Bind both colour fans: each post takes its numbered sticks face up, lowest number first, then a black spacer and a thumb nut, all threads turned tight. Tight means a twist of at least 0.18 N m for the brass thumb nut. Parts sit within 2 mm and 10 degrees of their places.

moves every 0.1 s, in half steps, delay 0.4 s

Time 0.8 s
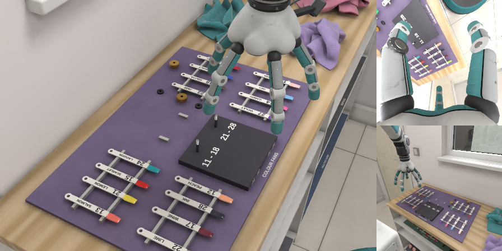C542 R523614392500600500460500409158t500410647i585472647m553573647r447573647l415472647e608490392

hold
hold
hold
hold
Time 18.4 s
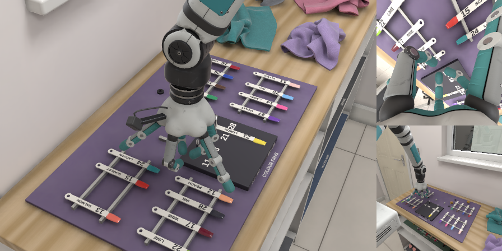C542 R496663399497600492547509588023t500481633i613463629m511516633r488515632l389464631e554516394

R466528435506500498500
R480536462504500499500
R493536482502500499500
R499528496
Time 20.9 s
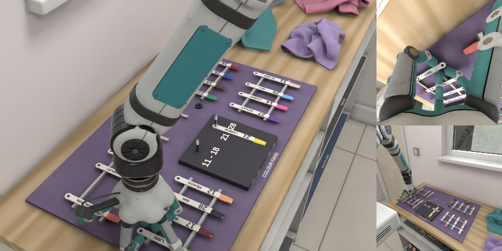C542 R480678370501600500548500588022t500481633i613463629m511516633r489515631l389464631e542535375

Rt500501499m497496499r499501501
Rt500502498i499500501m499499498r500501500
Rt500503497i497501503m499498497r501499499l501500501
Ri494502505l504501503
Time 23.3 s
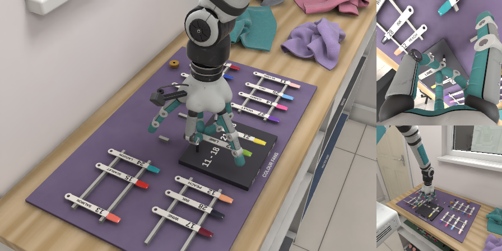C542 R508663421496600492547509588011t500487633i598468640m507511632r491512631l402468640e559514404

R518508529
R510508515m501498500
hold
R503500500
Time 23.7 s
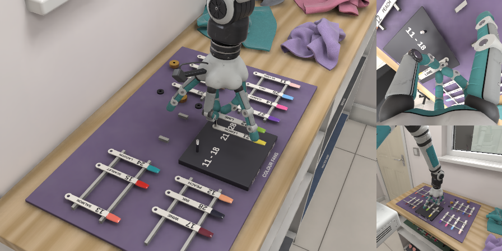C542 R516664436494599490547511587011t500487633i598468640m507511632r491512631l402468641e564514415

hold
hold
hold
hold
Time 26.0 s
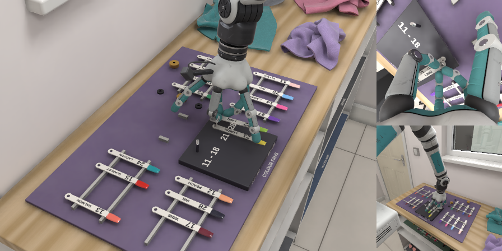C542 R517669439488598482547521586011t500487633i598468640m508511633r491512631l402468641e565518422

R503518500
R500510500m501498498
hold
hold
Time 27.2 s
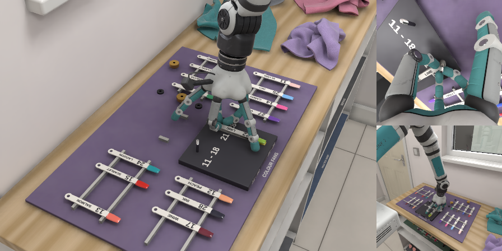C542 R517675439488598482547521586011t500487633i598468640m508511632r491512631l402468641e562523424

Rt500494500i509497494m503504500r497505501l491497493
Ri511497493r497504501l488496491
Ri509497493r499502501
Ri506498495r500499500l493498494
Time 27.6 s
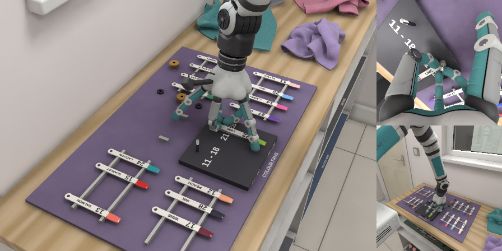C542 R517675439488598482547521586013t500486633i598468640m508512632r491513631l402468641e562523424

Ri504499496r500499500
Ri504499496
Ri504499496l498499498
hold
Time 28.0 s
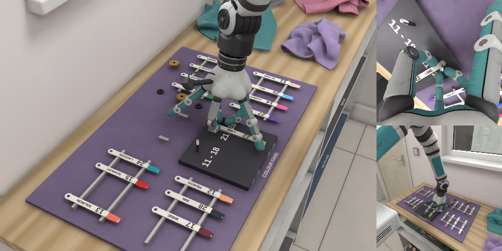C542 R517675439488598482547521586023t500480633i608465633m511515632r488517632l391465632e562523424

Ri504499496
R502494499
R502478499i504499496
R501462502
R497452510503500498500
R491450520506500495500
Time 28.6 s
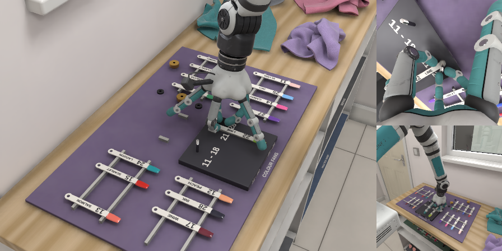C542 R517675439488598482547521586023t500480633i610465632m511516632r488516632l388463629e562523424

R475464543508500494500
R460480568508500494500
R452492584508500494500
R450496591509500495500
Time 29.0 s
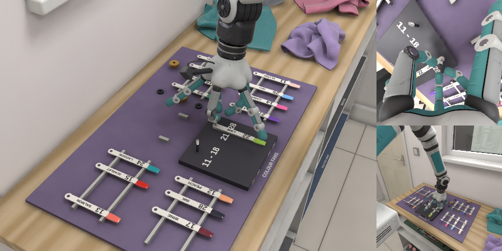C542 R517667440489598484547520586023t500480633i610465632m511516632r488516632l387463629e565518422

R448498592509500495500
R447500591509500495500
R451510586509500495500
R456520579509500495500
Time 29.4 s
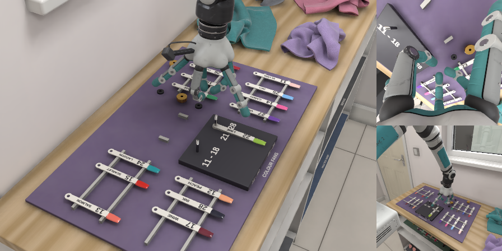C542 R508663455494599489548513587023t500480633i610464631m511516632r488516632l387463629e564520424

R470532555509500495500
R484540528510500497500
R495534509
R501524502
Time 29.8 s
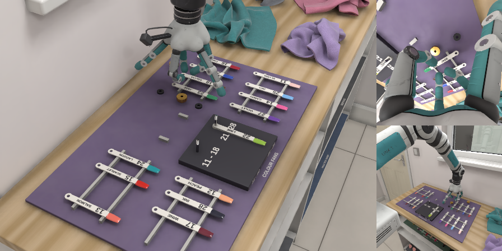C542 R497665474498600495548506587023t500480633i610464631m511516632r488516632l387463629e559533430

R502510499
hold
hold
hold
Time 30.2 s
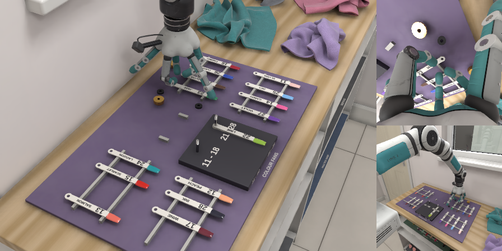C542 R493672480500600500548500588023t500480633i610465631m511516632r488516632l387463629e556544433

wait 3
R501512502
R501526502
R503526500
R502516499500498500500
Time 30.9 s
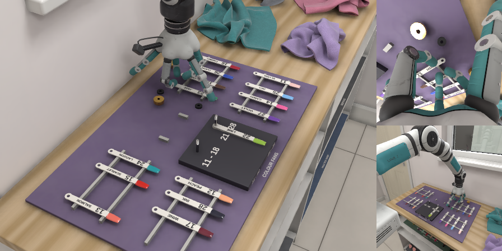C542 R493673480500600500548500588023t500480633i610465631m511516632r488516632l387463629e555545433

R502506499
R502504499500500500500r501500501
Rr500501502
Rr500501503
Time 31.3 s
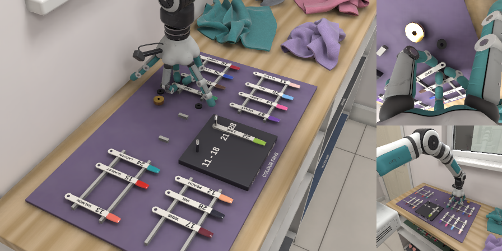C542 R493678480500600500548500588023t500480633i610465631m511516632r488516632l387463629e555548433

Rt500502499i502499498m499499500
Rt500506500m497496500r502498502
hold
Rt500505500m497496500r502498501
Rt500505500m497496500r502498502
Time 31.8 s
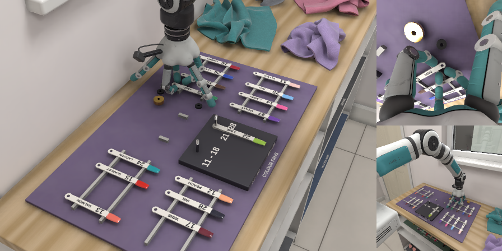C542 R493678481500600500548500588022t500480633i610465631m511516632r488515631l387463629e555549433

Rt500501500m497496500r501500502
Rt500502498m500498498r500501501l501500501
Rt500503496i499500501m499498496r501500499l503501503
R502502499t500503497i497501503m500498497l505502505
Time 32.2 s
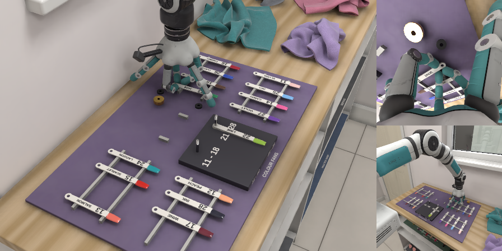C542 R493678481500600500548500588013t500486633i611464631m508512633r490513631l387463629e555549433

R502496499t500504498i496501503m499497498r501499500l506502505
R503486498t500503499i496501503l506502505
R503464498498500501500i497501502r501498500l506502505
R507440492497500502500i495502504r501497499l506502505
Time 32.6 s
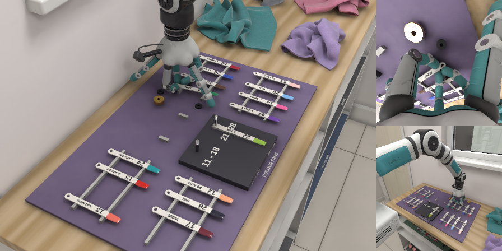C542 R493678481500600500548500588012t500487632i610464632m507511632r490513631l389464630e554549433

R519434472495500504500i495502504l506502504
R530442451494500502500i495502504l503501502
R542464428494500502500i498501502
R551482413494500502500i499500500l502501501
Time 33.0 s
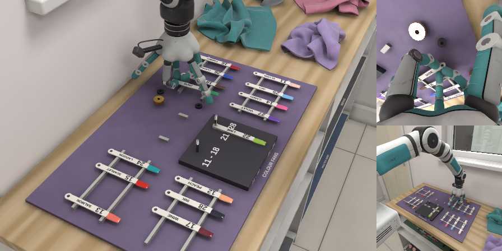C542 R493674480500600499548501588012t500488633i605466636m507511633r491513632l396466636e555546433

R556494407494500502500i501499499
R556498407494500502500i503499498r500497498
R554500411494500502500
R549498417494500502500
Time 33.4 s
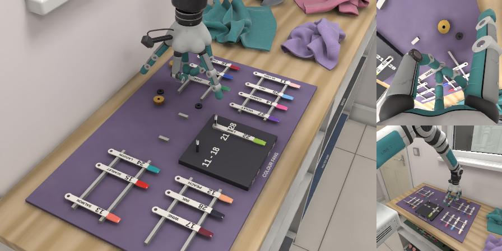C542 R500664468498600496548505588011t500488633i601467639m507511633r491513632l400467639e560531429

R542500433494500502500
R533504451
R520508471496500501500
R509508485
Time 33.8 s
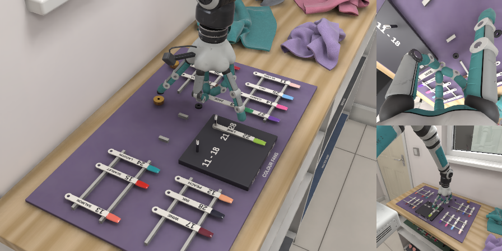C542 R512664449495600492548509587011t500488633i602467639m507511632r491512631l402468641e564519421

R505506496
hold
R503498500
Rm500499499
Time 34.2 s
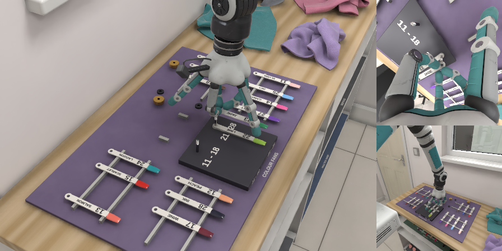C542 R517665439494599490548512587010t500488633i603467638m507510632r491512631l402468641e565515418

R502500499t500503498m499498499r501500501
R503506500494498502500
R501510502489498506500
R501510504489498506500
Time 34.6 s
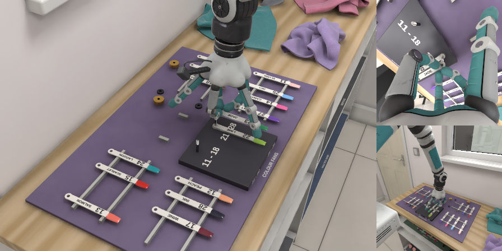C542 R517665439494599489548512587010t500488633i603467638m507510632r491511631l402468641e565515418

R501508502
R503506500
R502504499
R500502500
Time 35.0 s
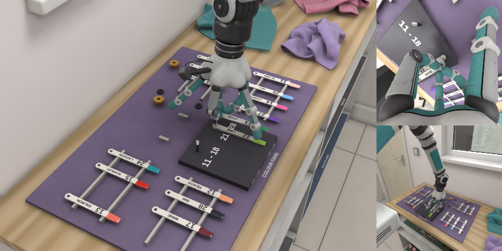C542 R517667439492598484546517587009t500489632i603467638m507510632r492512632l402468641e565517420

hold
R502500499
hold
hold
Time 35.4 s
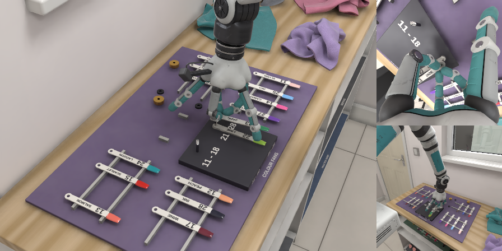C542 R517668439492598483546519587009t500489632i603467638m507510632r492512632l402468641e564518421

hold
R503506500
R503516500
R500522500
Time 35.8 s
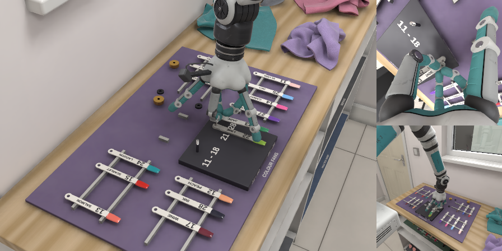C542 R517669439492598483546519587009t500489632i603467638m506510632r492512632l402468641e564519421

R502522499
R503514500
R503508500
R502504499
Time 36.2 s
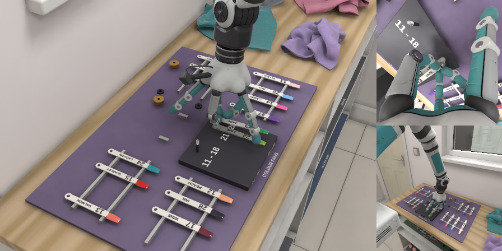C542 R517671439492598483546519587009t500489632i603467638m506510632r492512632l402468641e563520422

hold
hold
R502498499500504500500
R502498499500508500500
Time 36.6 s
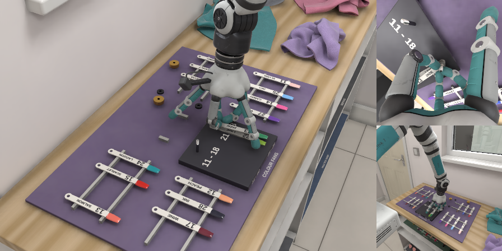C542 R517674439492598483546519587009t500489632i603467638m506510632r492512632l402468641e562522423

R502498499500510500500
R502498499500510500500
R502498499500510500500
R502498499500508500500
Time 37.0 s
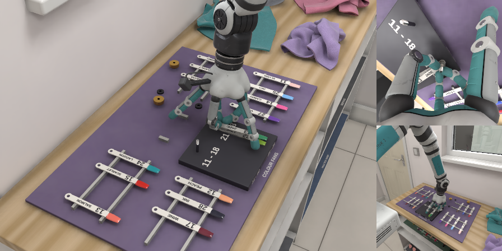C542 R517674439492598483548519586009t500489632i603467638m506510632r492512632l402468641e562523423

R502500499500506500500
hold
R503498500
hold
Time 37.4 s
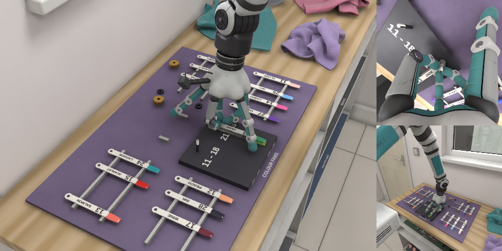C542 R517674439490598484554519582009t500489632i603467638m506510632r492512632l402468641e562522423

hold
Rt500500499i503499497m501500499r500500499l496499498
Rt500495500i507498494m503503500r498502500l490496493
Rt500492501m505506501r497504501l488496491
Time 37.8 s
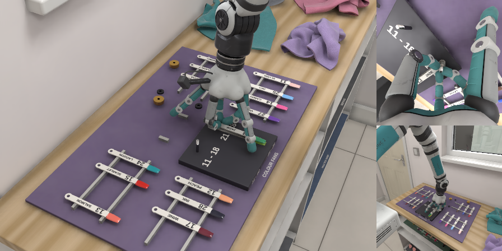C542 R517674439490598484556519581009t500489632i603467638m506510632r492512632l402468641e562522423

Rt500492500l490496491
Ri505498496l493498494
Rt500498500
Ri504498497
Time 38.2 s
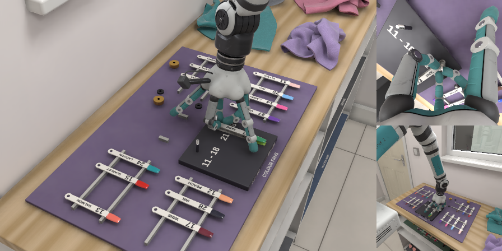C542 R517674439490598484555519581012t500486632i604466637m508511631r491513632l396466637e562522423

Ri504499496
Ri503499497
hold
Ri503499497
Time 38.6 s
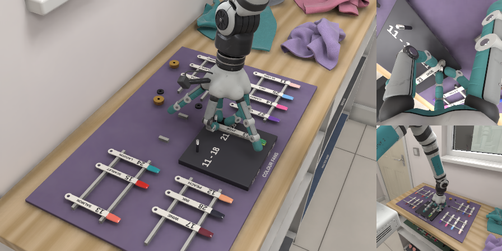C542 R517674439490598484555519581023t500480632i609465632m511516633r489516633l387463629e562522423

hold
R502496499i503499497
R502480499
R500462500
R490452497504498499500
R477454490506496498500
R449466482506494495500
R423480474506494495500
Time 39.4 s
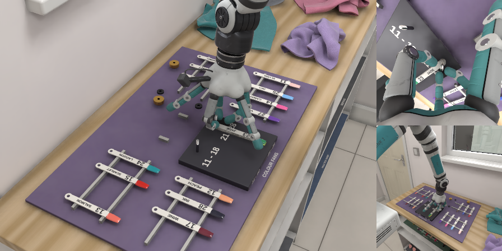C542 R517672439490598484555519581023t500480633i611464631m511516633r489516633l387463629e563521422

R404492469505494496500
R400498467506496498500
R400498467506496498500
R401498466506494498500
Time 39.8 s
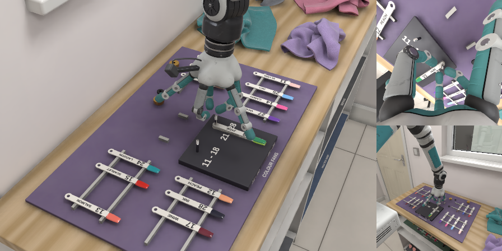C542 R509664436493599488553514584023t500480633i611464631m511516633r489516633l387463629e563516417

R401498466506494498500
R401500466506496498500
R404508469506496498500
R416520472506494498500
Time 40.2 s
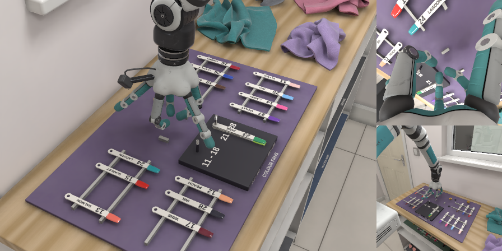C542 R488663430496600492550509586023t500480633i611464631m511516633r489516633l387463629e554523410

R443534479506494498500
R468540489507496499500
R490534497
R498522501501498502500
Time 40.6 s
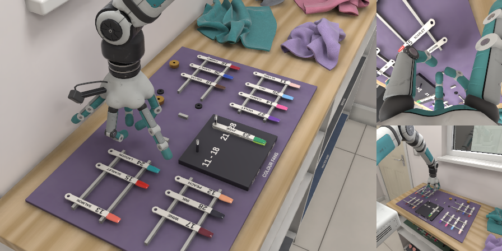C542 R467665422499600497547503588023t500480633i611464631m511516633r489516633l387463629e545536404

hold
R503502500
hold
hold
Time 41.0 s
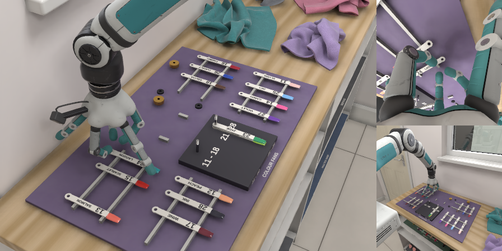C542 R460673420501600500545500589023t500480633i611464631m511516633r489516633l387463629e540548401

R501496502
hold
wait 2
R503512500
R503524500
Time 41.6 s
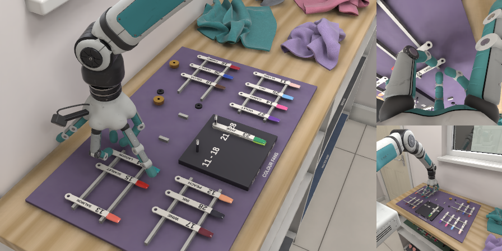C542 R460674420500600500545500589023t500480633i611464631m511516633r489516633l387463629e539549401

R503526500
R503516500
R503506500
R503504500
hold
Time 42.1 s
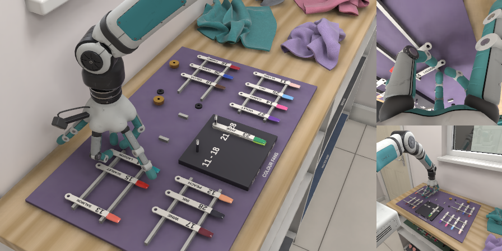C542 R460677420500600500545500589023t500480633i611464631m511516633r489516633l387463629e538552401

Rr499501502
Rt500502500i501499498m499498500r500500502
Rt500505500m497496500r502497502
Rt500505500m497496500r502497501
